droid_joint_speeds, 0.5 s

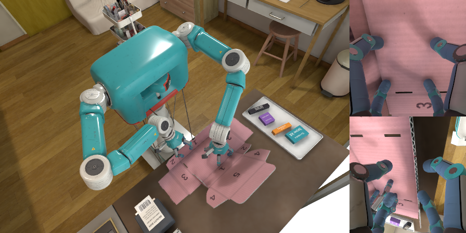R joints 85 49 -86 133 59 -71 -20, 368 -93 836, 31 21 -93, -61 79 -3, 52, tips 0 -36 123, 36 0 123, 0 30 122, -36 0 123. L joints 99 20 -104 74 105 -62 110, 487 22 775, 1 1 -100, -75 -66 -1, 80, tips 0 47 123, 49 0 123, 0 -47 123, -44 0 123. Torso joints 361. Base. Camera 741 -309 1739, -49 28 -82, 66 74 -14

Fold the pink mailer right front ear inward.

[0.09, 0.41, 0.03, 0.15, 0.44, 0.04, -0.47, 0.54, 0.000, 0.000, 0.000, 0.000, 0.000, 0.000, 0.000, 0.010, 0.002, 0.000, 0.000, 0.000, 0.00, 0.00, 0.00, 0.00, 0.00, 0.00, 0.00, 0.35, 0.000, 0.000, 0.000, -0.002, 0.000, 0.001, 0.000, 0.000, 0.000, -0.004, 0.000, 0.000, 0.000, 0.000, 0.000, 0.000]
